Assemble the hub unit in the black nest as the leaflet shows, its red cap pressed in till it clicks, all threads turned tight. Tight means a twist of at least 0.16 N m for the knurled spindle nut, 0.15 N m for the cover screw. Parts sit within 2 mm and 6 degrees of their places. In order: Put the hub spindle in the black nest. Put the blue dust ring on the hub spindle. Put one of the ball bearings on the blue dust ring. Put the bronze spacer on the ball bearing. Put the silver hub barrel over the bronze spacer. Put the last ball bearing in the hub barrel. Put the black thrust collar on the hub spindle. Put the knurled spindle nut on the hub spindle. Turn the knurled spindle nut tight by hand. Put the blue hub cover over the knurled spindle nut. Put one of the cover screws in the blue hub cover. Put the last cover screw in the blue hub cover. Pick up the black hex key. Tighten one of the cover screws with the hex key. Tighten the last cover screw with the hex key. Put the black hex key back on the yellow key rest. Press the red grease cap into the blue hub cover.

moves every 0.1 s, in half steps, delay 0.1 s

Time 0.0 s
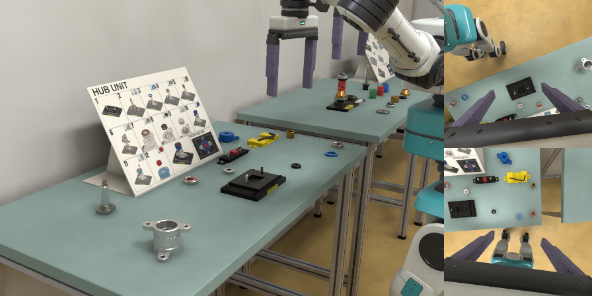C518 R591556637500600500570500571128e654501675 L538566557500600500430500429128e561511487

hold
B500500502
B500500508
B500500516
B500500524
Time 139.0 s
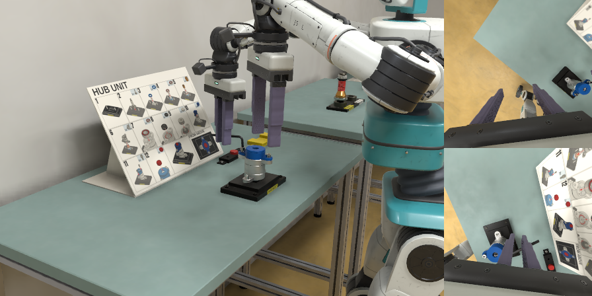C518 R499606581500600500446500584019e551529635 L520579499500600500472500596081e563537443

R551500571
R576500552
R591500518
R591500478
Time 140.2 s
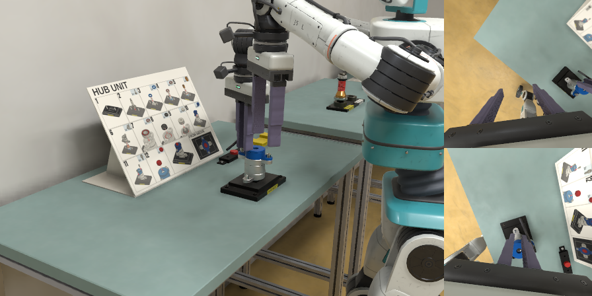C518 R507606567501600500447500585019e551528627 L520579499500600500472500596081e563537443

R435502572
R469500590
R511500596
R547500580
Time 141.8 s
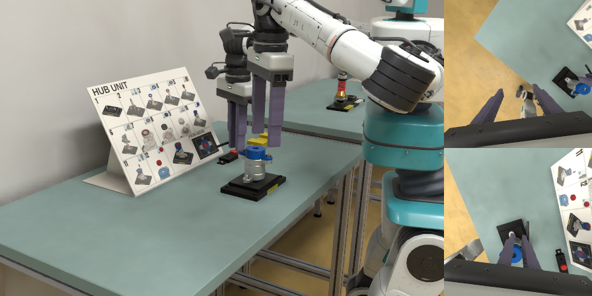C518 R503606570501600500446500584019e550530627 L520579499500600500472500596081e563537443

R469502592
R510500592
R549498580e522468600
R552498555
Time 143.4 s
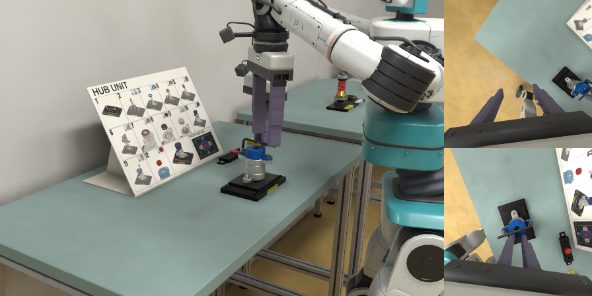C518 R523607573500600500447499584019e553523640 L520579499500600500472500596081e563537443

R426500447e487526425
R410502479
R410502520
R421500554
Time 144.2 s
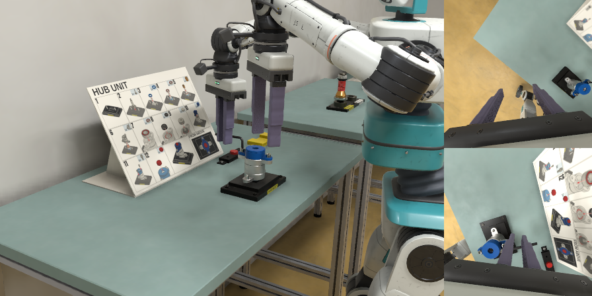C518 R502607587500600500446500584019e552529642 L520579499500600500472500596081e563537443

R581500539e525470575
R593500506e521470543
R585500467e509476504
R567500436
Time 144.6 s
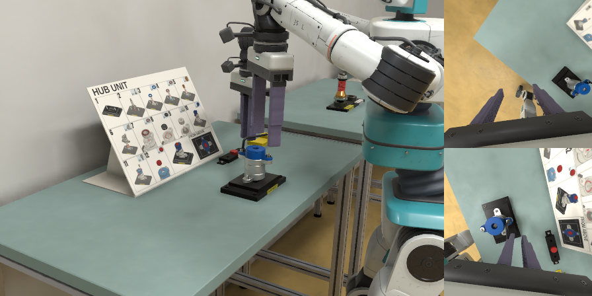C518 R520607589499600500446500584019e556522653 L520579499500600500472500596081e563537443

R534502414
R500502406
R461500416
R434500436
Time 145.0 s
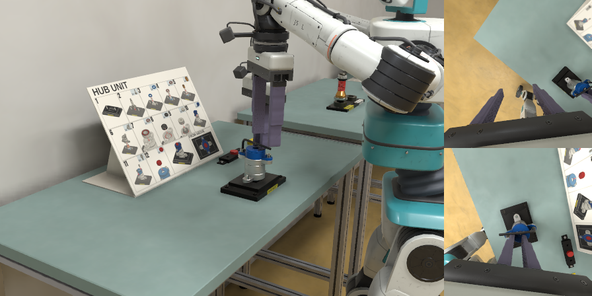C518 R521607570500600500447500585019e552524636 L520579499500600500472500596081e563537443

R428500467
R433500493
R447500509
R466500513
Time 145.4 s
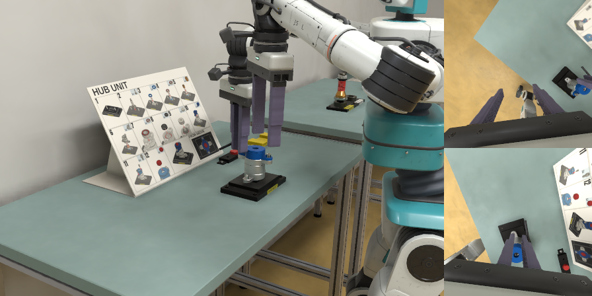C518 R507607566501600500447500585019e551530626 L520579499500600500472500596081e563537443

R485488507
R502476502
R514470520504500497500
R519474543505500493500e505474527
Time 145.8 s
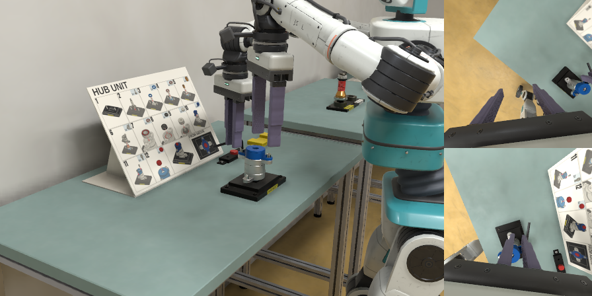C518 R506603569501600501446500584019e551528628 L520579499500600500472500596081e563537443

R518494551504500491500
R519514543504500491500
R513528524
R504530507
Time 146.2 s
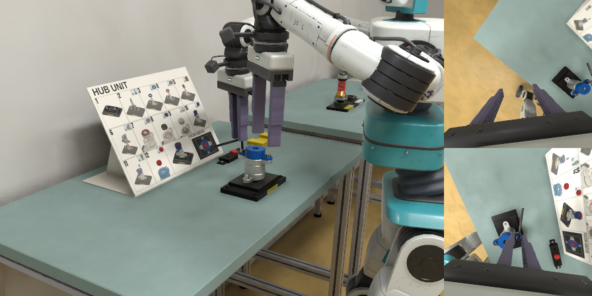C518 R510604578506600503446501584019e551527634 L520579499500600500472500596081e563537443

R500520502
hold
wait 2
R500500498500500500481
hold
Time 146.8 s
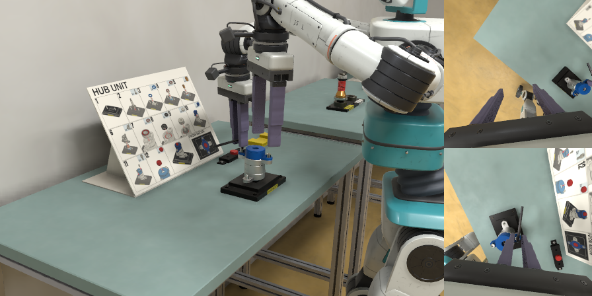C518 R510607578506600504446500584019e551528634 L520579499500600500472500596081e563537443

R500500500
hold
hold
hold
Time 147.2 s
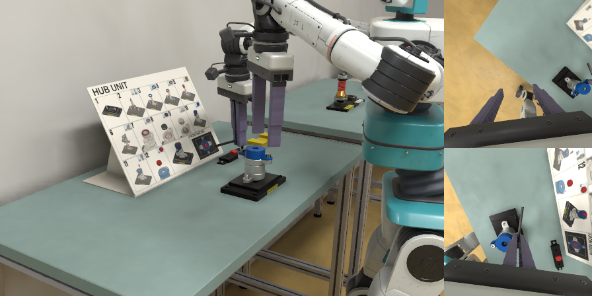C518 R510607578507600504446500584005e551528634 L520579499500600500472500596081e563537443

hold
R498500502499524504500
R499500504497552507500
R499498504498566509500
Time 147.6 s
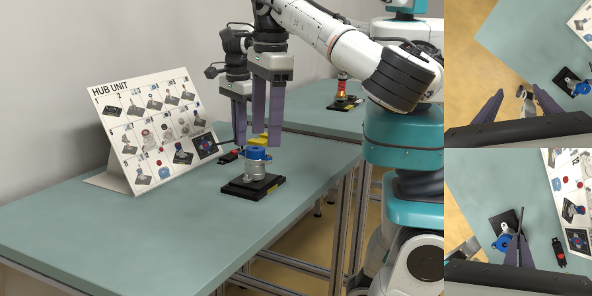C518 R510607578504600501464500593005e552527636 L520579499500600500472500596081e563537443

R501498504498570509500
R501500504499570506500
R501500504500568502500e506480501
R501500504500564500500
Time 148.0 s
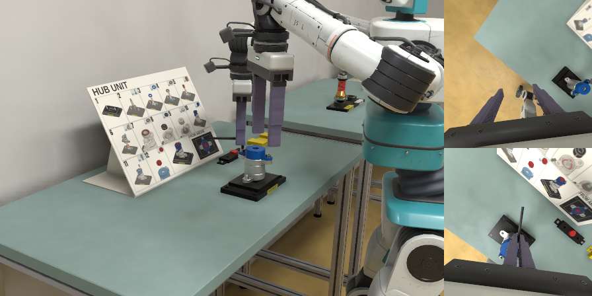C518 R510607579500600500515500599005e553523639 L520579499500600500472500596081e563537443

R501500504500560500500
R501500504500558500500
R501500504500556500500
R500500502500538500500
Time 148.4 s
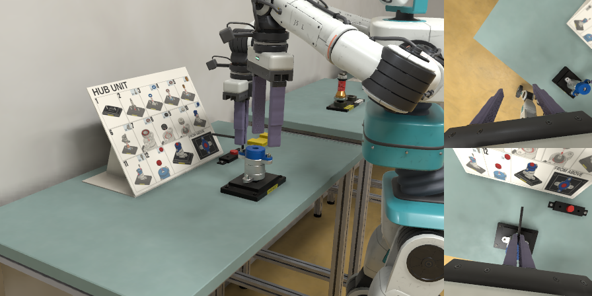C518 R510607580500600500555500584005e554521638 L520579499500600500472500596081e563537443

hold
hold
R500500500498504500514
hold
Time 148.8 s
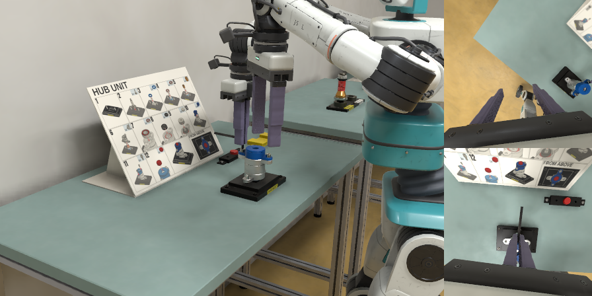C518 R510607580500600500559500581005e554521638 L520579499500600500472500596081e563537443

hold
hold
R500498500
R500486500
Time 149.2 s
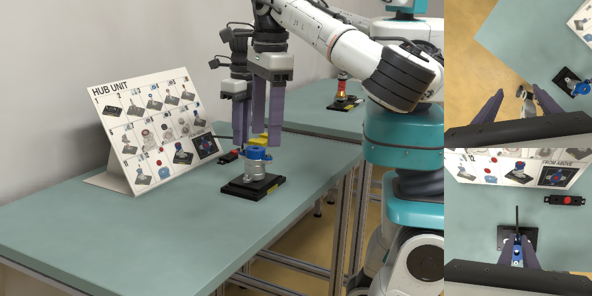C518 R510607580500600500560500580019e554521639 L520579499500600500472500596081e563537443

R500472502
R492472510478500513500
R484480522451498530500
R482490530433496540500e563520681
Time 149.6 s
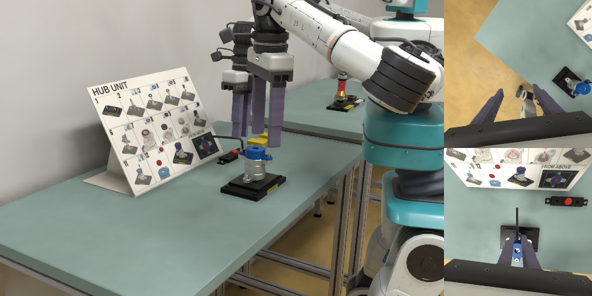C518 R508602582489598483559521578019e558518654 L520579498500600501472499596081e563537443

R485494525425494542500
R487498519428494539500
R489498516436496535500
R489500516443496532500
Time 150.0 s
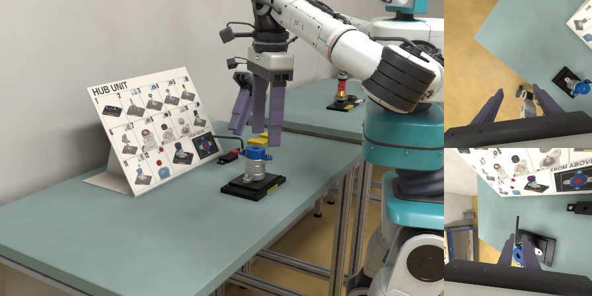C518 R506601587464568436541573555019e575536687 L520579499500600501472499596081e563537443

R487506509460498522500
R487516496480500512500
R490512490493500504500
hold
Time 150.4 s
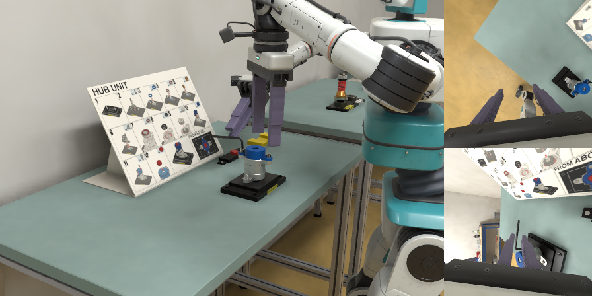C518 R503603587458550424532586539019e581552692 L520579499500600500472500596081e563537443

R500502500
R500502500500500500500
hold
R500500500
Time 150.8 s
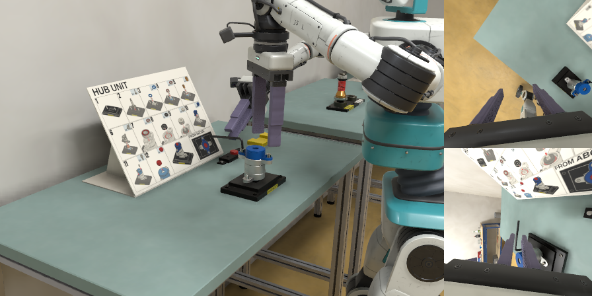C518 R503603587458550424532586539019e581552692 L520579499500600500472500596081e563537443

hold
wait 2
R495502493502494500500
R491502485502486498500
R492506479
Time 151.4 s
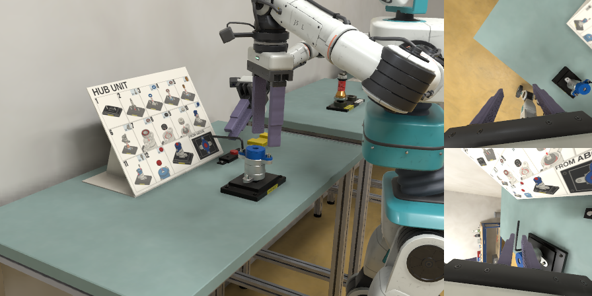C518 R502603586461551423531586541019e579555690 L520579499500600500472500596081e563537443

R492510479
R495506487
R497502496500500500500
hold
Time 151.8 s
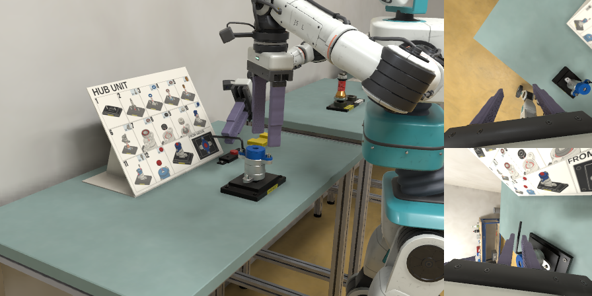C518 R501605583464551422530586542019e577556688 L520579499500600500472500596081e563537443

hold
R502500500500500500481
hold
hold
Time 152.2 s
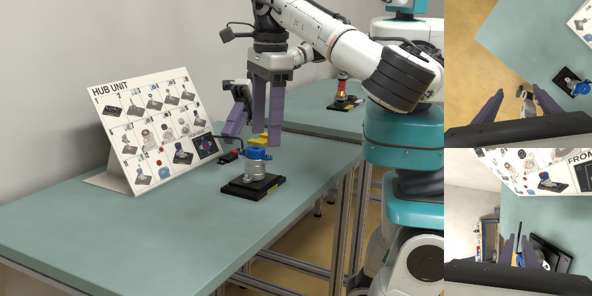C518 R501605583464551422530586542019e577556688 L520579499500600500472500596081e563537443

hold
hold
hold
R498498500
R498488500
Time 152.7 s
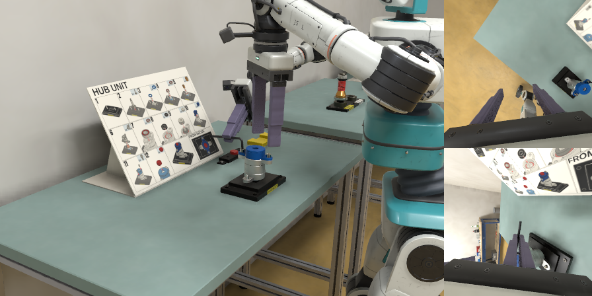C518 R501605583464551422530586542005e577556688 L520579499500600500472500596081e563537443

R499480504
R505480517504496497500
R512480540509490494500
R527490572522480489500e515472515
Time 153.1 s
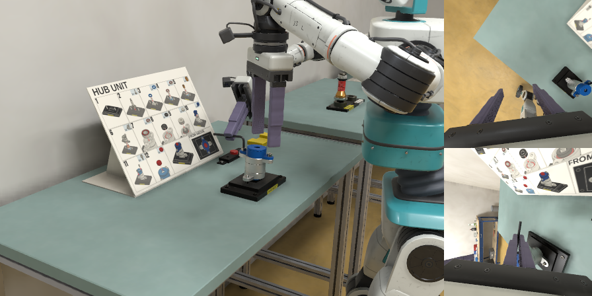C518 R504603586469556423530583548006e578554689 L520579499500600500472500596081e563537443

R542504606536468487500e513458514
R558522635553456487500
R558520617553454489500
R534512567535470493500
